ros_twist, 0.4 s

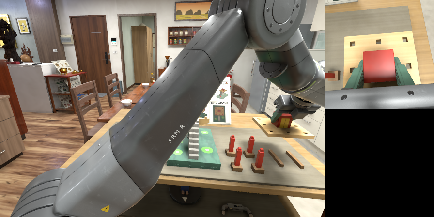R 533 -569 1041, 59 -2 -81, -2 -100 1, 46. Base. Camera -97 -183 1299, 93 11 -34, 11 -99 0

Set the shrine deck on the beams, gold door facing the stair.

twist: {linear: {x: 0.067, y: 0.194, z: 0.095}, angular: {x: 0.00, y: 0.00, z: 0.00}}
gripper: {position: 0.036}
cmd_vel: {linear: {x: 0.000, y: 0.000}, angular: {z: 0.000}}
